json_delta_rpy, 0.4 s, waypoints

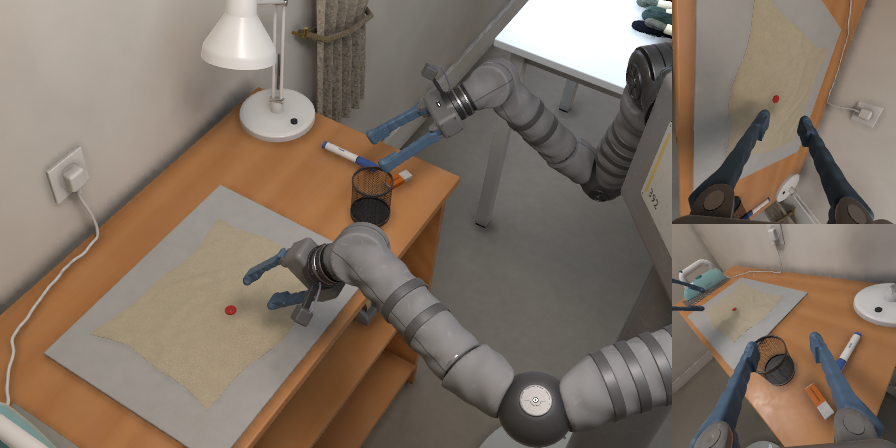R 484 -381 134, 86 15 -49, 10 -99 -11, 80. L 730 -69 125, 58 -36 -73, 62 -39 68, 45. Camera 735 828 1285, -9 -66 -74, -99 11 2

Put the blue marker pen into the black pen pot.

{"right": {"position": {"x": -0.3, "y": -36.0, "z": -2.8}, "rotation": {"roll": 1.6, "pitch": 14.9, "yaw": -12.1}, "grip": 0.32}, "left": {"position": {"x": 0.1, "y": 0.0, "z": 0.1}}}
